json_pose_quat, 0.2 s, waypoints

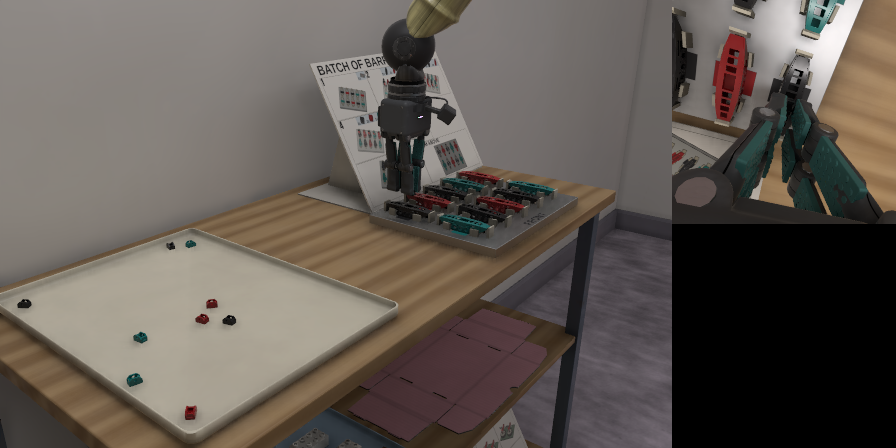R 678 -423 79, 0 0 -100, 10 99 0, 9. Base. Camera 157 535 411, 53 -77 -35, -82 -57 -1
{"arm": {"position": [0.678, -0.423, 0.079], "rotation": [0.002, 0.050, 0.999, -0.001], "gripper": 0.009}, "base": [0.000, 0.000, 0.000]}

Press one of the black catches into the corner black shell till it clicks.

{"arm": {"gripper": 0.000}}
